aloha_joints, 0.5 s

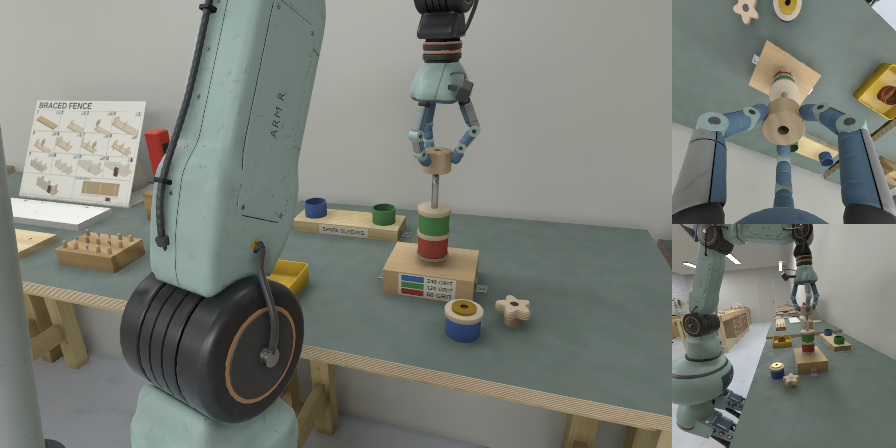R joints 15 9 85 3 75 -106, 456 -117 250, 0 0 -100, 0 100 0, 42, tips 0 -29 146, 24 14 146, -26 14 146. Torso joints 167. Base. Camera -312 -226 458, 86 33 -40, 34 -94 -5
[0.266, 0.160, 1.479, 0.054, 1.316, -1.845, 0.29, 0.000, -0.029, 0.146, 0.024, 0.014, 0.146, -0.026, 0.014, 0.146, 0.167, 0.000, 0.000, 0.000]

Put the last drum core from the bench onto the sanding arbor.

[0.264, 0.162, 1.492, 0.053, 1.302, -1.844, 0.19, 0.000, -0.017, 0.142, 0.009, 0.006, 0.140, -0.010, 0.004, 0.139, 0.167, 0.000, 0.000, 0.000]
